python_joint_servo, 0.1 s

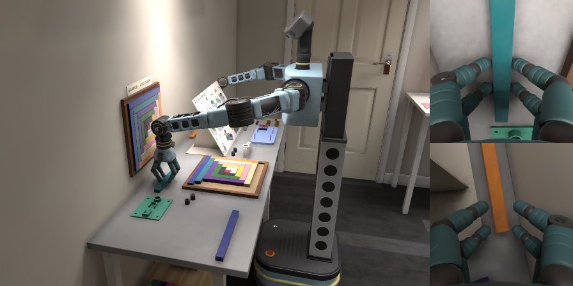R joints 79 59 -90 88 105 -49 26, 579 -220 54, 32 50 -81, 95 -17 27, 29, tips 19 -23 131, 19 22 131, -19 23 131, -19 -23 131. L joints 89 58 -104 63 97 -76 4, 539 455 19, 0 0 -100, -100 1 0, 24, tips 18 20 131, 19 -20 131, -19 -20 131, -19 20 131. Torso joints 630. Base. Camera 14 1587 675, 25 -89 -38, -96 -27 -1
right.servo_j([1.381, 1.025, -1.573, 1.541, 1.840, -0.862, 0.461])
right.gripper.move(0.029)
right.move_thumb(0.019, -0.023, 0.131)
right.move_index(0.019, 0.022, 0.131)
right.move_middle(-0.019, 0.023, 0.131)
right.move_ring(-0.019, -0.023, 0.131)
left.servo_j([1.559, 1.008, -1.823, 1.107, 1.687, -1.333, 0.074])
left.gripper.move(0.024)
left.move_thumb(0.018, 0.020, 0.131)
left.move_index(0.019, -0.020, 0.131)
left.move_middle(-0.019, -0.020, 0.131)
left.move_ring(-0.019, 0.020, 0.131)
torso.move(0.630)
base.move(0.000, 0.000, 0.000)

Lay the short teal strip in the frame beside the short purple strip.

right.gripper.move(0.028)
left.gripper.move(0.005)
left.move_thumb(0.018, 0.016, 0.130)
left.move_index(0.019, -0.013, 0.129)
left.move_middle(-0.019, -0.013, 0.129)
left.move_ring(-0.019, 0.012, 0.129)
